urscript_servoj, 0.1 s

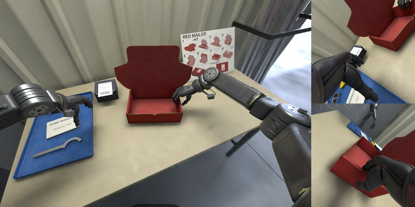R joints 70 34 -76 63 117 -65 -73, 590 -125 844, 1 15 -99, 3 99 15, 23, tips 13 22 104, 17 57 105, 3 58 105, -10 59 102, -23 67 92. L joints 66 82 -71 128 61 -58 42, 461 291 920, 1 -1 -100, -98 19 -1, 81, tips 13 14 102, 17 -80 105, 4 -81 105, -11 -83 102, -23 -81 89. Torso joints 667. Base. Head 0 47. Camera 134 1 1336, 68 0 -73, 0 -100 0
servoj([1.2205, 0.5934, -1.3270, 1.0984, 2.0481, -1.1375, -1.2699]) # right
rq_move(182) # right
set_thumb([0.013, 0.022, 0.104]) # right
set_index([0.017, 0.057, 0.105]) # right
set_middle([0.003, 0.058, 0.105]) # right
set_ring([-0.010, 0.059, 0.102]) # right
set_little([-0.023, 0.067, 0.092]) # right
servoj([1.1512, 1.4243, -1.2310, 2.2304, 1.0595, -1.0210, 0.7282]) # left
rq_move(0) # left
set_thumb([0.013, 0.014, 0.102]) # left
set_index([0.017, -0.080, 0.105]) # left
set_middle([0.004, -0.081, 0.105]) # left
set_ring([-0.011, -0.083, 0.102]) # left
set_little([-0.023, -0.081, 0.089]) # left
set_torso([0.667])
set_base([0.000, 0.000, 0.0000])
set_head([0.0016, 0.8216])

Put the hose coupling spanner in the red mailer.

servoj([1.2302, 0.7334, -1.2900, 1.2827, 2.0517, -1.0407, -1.0979]) # right
rq_move(131) # right
set_thumb([0.013, 0.013, 0.104]) # right
set_index([0.017, 0.065, 0.105]) # right
set_middle([0.003, 0.065, 0.105]) # right
set_ring([-0.010, 0.066, 0.102]) # right
set_little([-0.023, 0.072, 0.092]) # right
servoj([1.0943, 1.5632, -1.2546, 2.2945, 0.9593, -1.0042, 0.9124]) # left
rq_move(59) # left
set_thumb([0.013, 0.003, 0.104]) # left
set_index([0.017, -0.068, 0.105]) # left
set_middle([0.004, -0.069, 0.105]) # left
set_ring([-0.011, -0.070, 0.102]) # left
set_little([-0.023, -0.072, 0.092]) # left
set_base([0.000, 0.000, -0.0001])
set_head([-0.0007, 0.8216])
